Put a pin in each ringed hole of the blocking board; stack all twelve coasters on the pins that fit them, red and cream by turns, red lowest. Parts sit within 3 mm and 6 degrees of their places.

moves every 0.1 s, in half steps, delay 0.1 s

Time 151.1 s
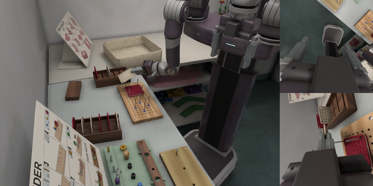C535 R488647512412530537536593510004e537561484 L566575403500600500431500572094e609483446

R534508473488500534500
R533512475488500532500
R526516481490500525500
R518520489494500518500
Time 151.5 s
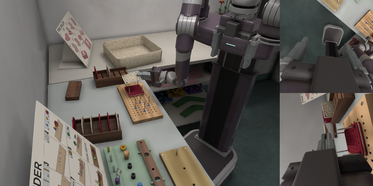C535 R495649505407510536512599502004e549575481 L566575402500600500431500572094e609483446

R509516496
R504506499499500502500
R500500502
hold
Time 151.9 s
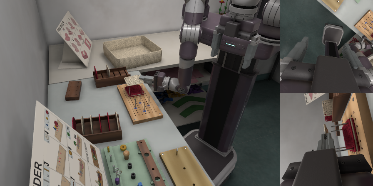C535 R498652504407503536503600499004e553582481 L566575402500600500431500572094e609483446

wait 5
R499502502
R499504502498500499500
R500506502498498499500
R500508502495498497500
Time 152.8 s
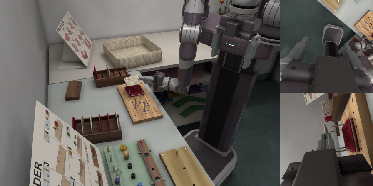C535 R497653504407504536504600499004e552582481 L566575402500600500431500572094e609483446

R500512502
R500516502
R500524502500500498500
R500528502499500494500
